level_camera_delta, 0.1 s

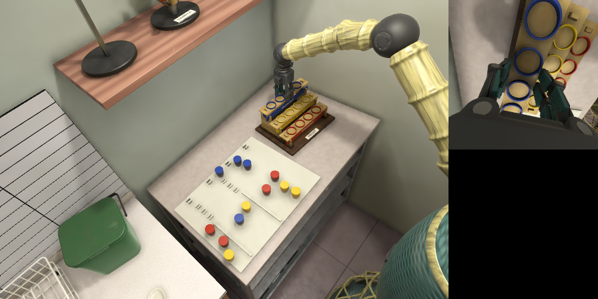R 141 949 1076, 2 100 2, 64 0 -77, 53. Base. Camera 1123, -13 77 62, 99 16 0

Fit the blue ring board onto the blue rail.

R499503500500500500494 B500500500
